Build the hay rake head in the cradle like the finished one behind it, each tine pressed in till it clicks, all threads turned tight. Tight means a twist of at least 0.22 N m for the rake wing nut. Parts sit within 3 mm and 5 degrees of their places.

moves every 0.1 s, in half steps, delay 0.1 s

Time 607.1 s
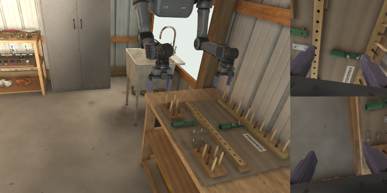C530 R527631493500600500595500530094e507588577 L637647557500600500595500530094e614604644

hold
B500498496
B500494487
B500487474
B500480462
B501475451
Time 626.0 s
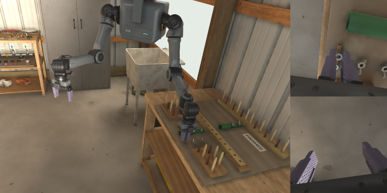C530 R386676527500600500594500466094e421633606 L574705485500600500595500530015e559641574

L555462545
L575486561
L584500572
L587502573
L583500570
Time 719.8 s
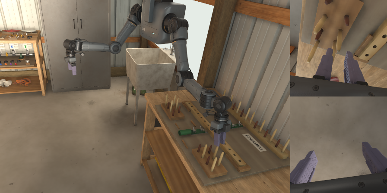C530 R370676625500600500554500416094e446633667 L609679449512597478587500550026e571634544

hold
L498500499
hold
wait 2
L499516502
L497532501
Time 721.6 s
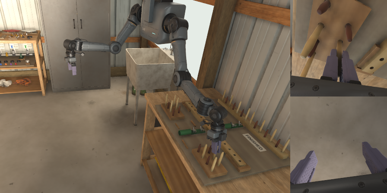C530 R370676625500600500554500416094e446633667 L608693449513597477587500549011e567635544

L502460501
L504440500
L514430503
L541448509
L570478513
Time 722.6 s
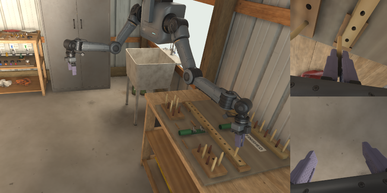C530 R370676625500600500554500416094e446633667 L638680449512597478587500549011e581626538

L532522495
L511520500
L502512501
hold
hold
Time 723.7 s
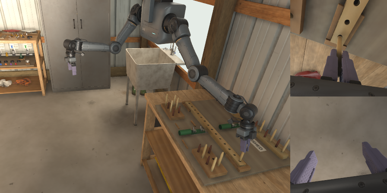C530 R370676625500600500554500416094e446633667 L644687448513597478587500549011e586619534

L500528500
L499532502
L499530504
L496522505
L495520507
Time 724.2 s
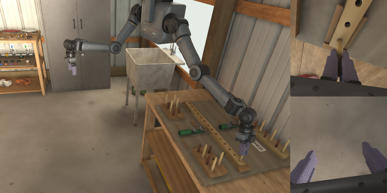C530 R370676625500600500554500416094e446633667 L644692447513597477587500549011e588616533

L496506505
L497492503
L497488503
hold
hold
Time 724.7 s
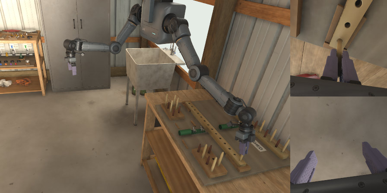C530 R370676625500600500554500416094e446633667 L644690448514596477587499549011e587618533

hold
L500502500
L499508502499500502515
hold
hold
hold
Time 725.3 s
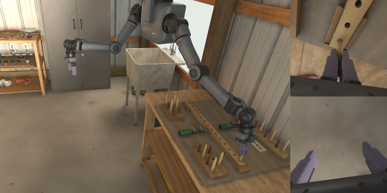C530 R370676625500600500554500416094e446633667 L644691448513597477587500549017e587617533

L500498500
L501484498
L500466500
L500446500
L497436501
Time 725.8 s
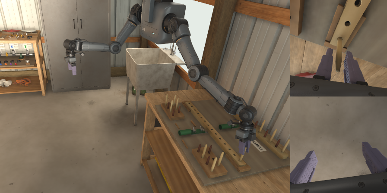C530 R370676625500600500554500416094e446633667 L644688448513597477587500549026e586619534

L485450505
L466476511
L439504520
L420524526
L408534530
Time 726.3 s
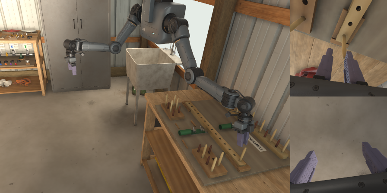C530 R370676625500600500554500416094e446633667 L636678450513596477587500549026e581626539

L405536531
L405536531
L412532529
L435524521
L461514513e482510513
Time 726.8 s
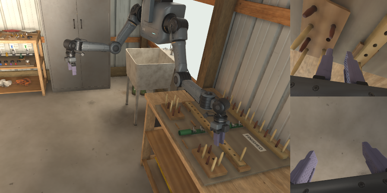C530 R370676625500600500554500416094e446633667 L610687459513596477587500549026e569640553

L483506504
hold
L500500500
hold
hold
hold
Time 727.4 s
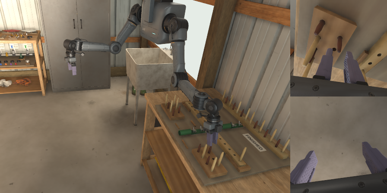C530 R370676625500600500554500416094e446633667 L605689460513597477587500549026e566641555

hold
L503500499
hold
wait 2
L499516502
L498530499
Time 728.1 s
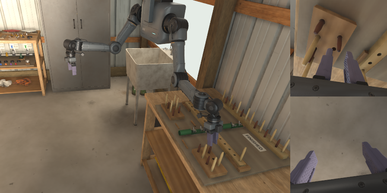C530 R370676625500600500554500416094e446633667 L605689460513596477587500549026e566641555

L497534501
L500528500500500500474
L500518500
hold
hold
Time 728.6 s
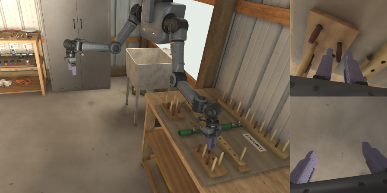C530 R370676625500600500554500416094e446633667 L605696460513597477587500549021e564641554

hold
hold
L500496500
L500480500
L502462501
L504440500
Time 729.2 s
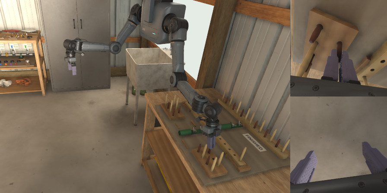C530 R370676625500600500554500416094e446633667 L605694460513597477587500549010e564641554

L512428502
L541448509
L572476514
L597490504
L609494487
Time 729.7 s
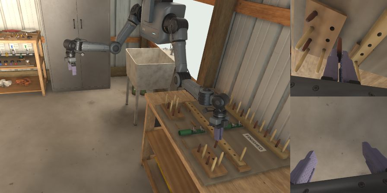C530 R370676625500600500554500416094e446633667 L614681462513597477587500549010e571640554

L606494480
L592496483
L561508491
L531518497
L511518500
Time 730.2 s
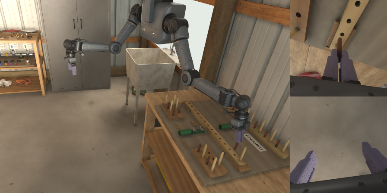C530 R370676625500600500554500416094e446633667 L638680459512597477587501549010e580631544

L503510499
hold
hold
hold
L500510500
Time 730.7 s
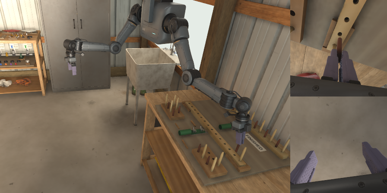C530 R370676625500600500554500416094e446633667 L641683459513597477587500549010e581630543

L498520499
L498522499
L499522502
L500520500
L500522500
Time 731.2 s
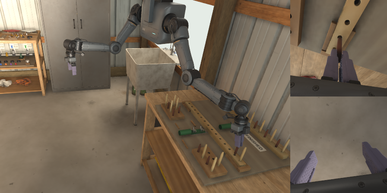C530 R370676625500600500554500416094e446633667 L641688459513597477587500549010e580630543

L500524500
L500528500
L497532501
L497530503
L496524505
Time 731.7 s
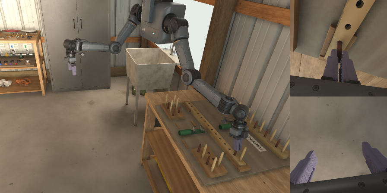C530 R370676625500600500554500416094e446633667 L641694458513596477587500549010e580630542

L495522507
L497508503
L497494501
L500490500
hold
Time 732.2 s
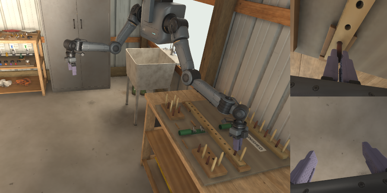C530 R370676625500600500554500416094e446633667 L641694458513597477587500549010e580630542

hold
hold
L500502500
L500506500500500500516
L500504500
hold
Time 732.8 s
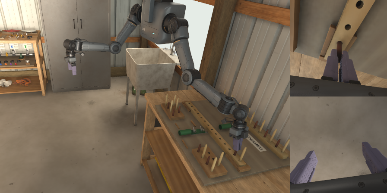C530 R370676625500600500554500416094e446633667 L641694458513597477587500549010e580629542

hold
L500498500
L500482500
L496464499
L483452489
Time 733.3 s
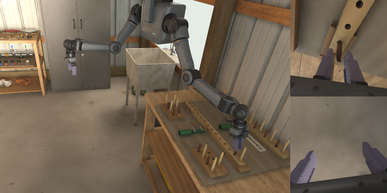C530 R370676625500600500554500416094e446633667 L641693458513597477587500549026e580630542

L466448477
L441460459
L418476444
L408484438
L410486439
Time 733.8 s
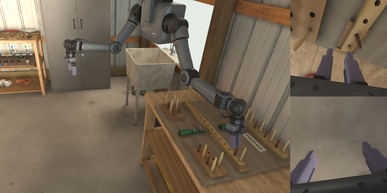C530 R370676625500600500554500416094e446633667 L628682450513597477587500549026e577629540

L432488453
L457492471
L481498487
L495500496
hold
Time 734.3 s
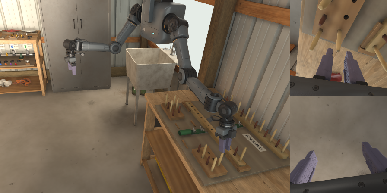C530 R370676625500600500554500416094e446633667 L612679439513597478587500549026e572625533

hold
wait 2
L500514500
L497532501
L497550501
L498560499
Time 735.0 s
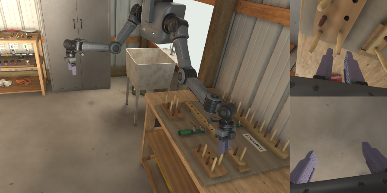C530 R370676625500600500554500416094e446633667 L612682439513597477587500549026e571625533

L500548500
L500530500
L500514500
hold
hold
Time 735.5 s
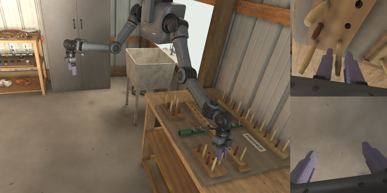C530 R370676625500600500554500416094e446633667 L612693439513597477587500549026e571623532

L500500500500500500474
hold
hold
hold
hold
hold
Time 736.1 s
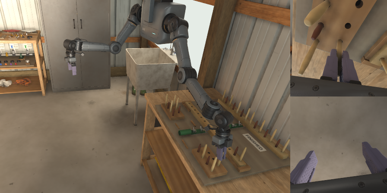C530 R370676625500600500554500416094e446633667 L612693439513597477587500549011e571623532

L500498500
L500484500
L502468501
L504452501
L511446504
L534462513
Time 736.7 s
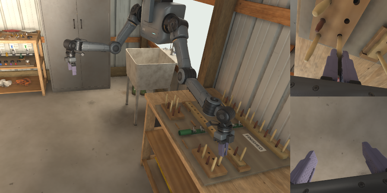C530 R370676625500600500554500416094e446633667 L612685439513597477587500549011e571625533

L554482527
L564490552
L565492573
L560494586
L555492589
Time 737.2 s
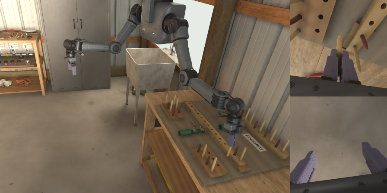C530 R370676625500600500554500416094e446633667 L628680452512597477587501549011e576630541

L548496578
L539506561
L522518538
L507526515
L501522503
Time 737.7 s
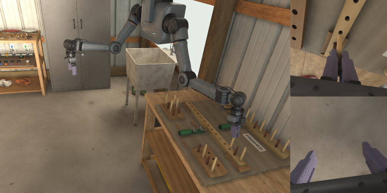C530 R370676625500600500554500416094e446633667 L637682469512597477587500549011e577638553

L500512500
hold
hold
hold
L500504500
L498510499
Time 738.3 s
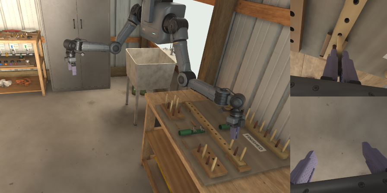C530 R370676625500600500554500416094e446633667 L637684469513597477587500549011e577638553

L498514499
L500518500
L502524501
L500530500
L497532501
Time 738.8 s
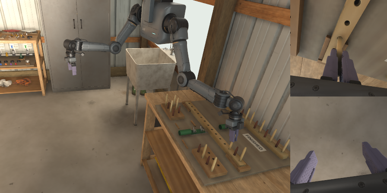C530 R370676625500600500554500416094e446633667 L637689469513597478587500549011e576638552

L497530503
L496524505
L495522507
L496508505
L497494501
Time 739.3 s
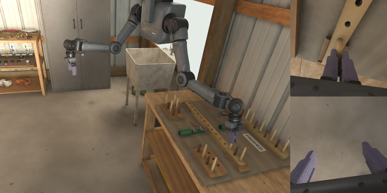C530 R370676625500600500554500416094e446633667 L638691469513596477587500549011e575638552

L497492501
L500492500
hold
hold
L500498500
L500504500500500500515
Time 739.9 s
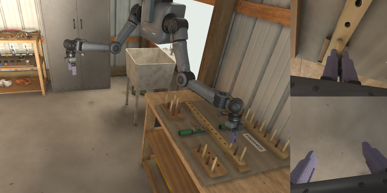C530 R370676625500600500554500416094e446633667 L637691469513597477587500549011e575638552

hold
hold
hold
hold
L500500500
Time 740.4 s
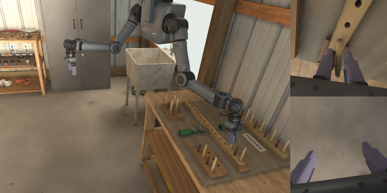C530 R370676625500600500554500416094e446633667 L637692469513597477587500549026e575638552

L500498500
L500482500
L500462500
L498440499
L494432498
L476452495
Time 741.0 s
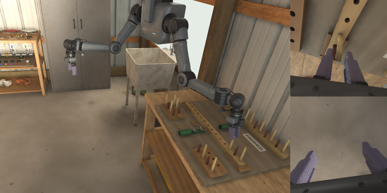C530 R370676625500600500554500416094e446633667 L637681469513596477587500549026e577638553

L452484493
L422512490
L403526485
L394532482
L389532482
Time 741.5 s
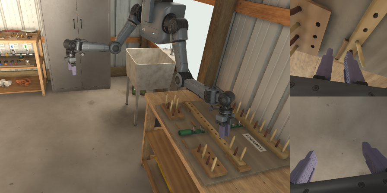C530 R370676625500600500554500416094e446633667 L618681466513597477587500549026e573641557

L389532482
L397530483
L423522489
L452514493
L478506496
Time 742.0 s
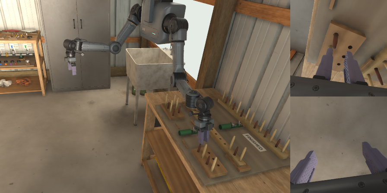C530 R370676625500600500554500416094e446633667 L592688462513596477587500550026e565643560

hold
L500500500
hold
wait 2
L500516500e488498493
L500530500
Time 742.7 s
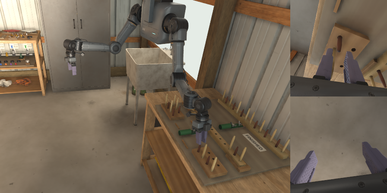C530 R370676625500600500554500416094e446633667 L590689461513596477587500549026e564644560

L498534499
L502528501500500500474
L502516501
hold
hold
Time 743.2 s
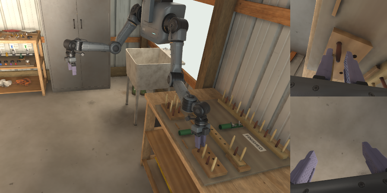C530 R370676625500600500554500416094e446633667 L591696461513597477587500549026e560643559

hold
hold
L500498500
L500484500
L500464500
L506442500
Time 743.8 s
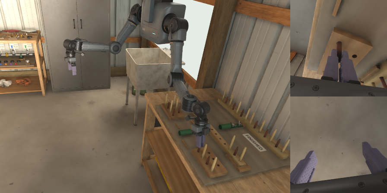C530 R370676625500600500554500416094e446633667 L590695461513597477587500549010e561644559

L515428506
L541444517
L569472528
L590490538
L600496541
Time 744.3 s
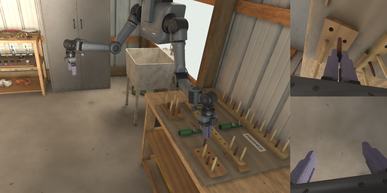C530 R370676625500600500554500416094e446633667 L599681465513597477587500549010e569643560

L604496543
L602498542
L592498539
L577500533
L552508521
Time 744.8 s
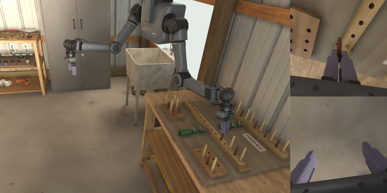C530 R370676625500600500554500416094e446633667 L627680477512597477587501549010e573643562

L526518510
L507518503
L500510500
hold
hold
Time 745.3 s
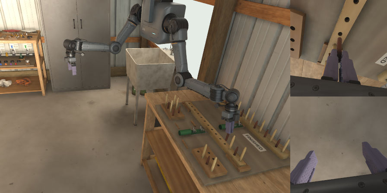C530 R370676625500600500554500416094e446633667 L634683480513597477587500549010e573643562

hold
L500510500
L500520500
L500522500
L500522500
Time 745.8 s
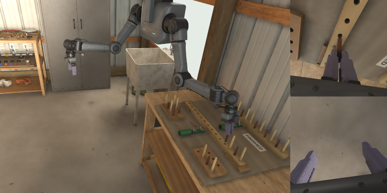C530 R370676625500600500554500416094e446633667 L634686480513597477587500549010e572643562

L500522500
L500520500
L500524500
L500530500
L499532502
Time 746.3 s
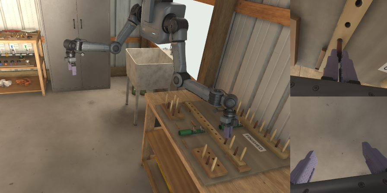C530 R370676625500600500554500416094e446633667 L634692480513597477587500549010e570643561

L497528503
L496526505
L496524505
L497508503
L499494502
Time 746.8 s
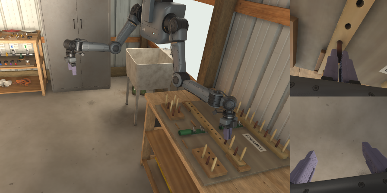C530 R370676625500600500554500416094e446633667 L634694480513596477587500549010e569643561

L500490500
hold
hold
hold
L500500500
L500506500500500500516
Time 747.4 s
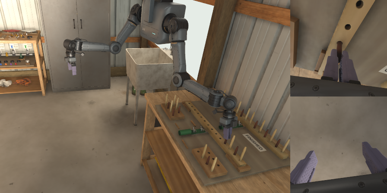C530 R370676625500600500554500416094e446633667 L634694480513597477587500549010e570643561

hold
hold
hold
hold
hold
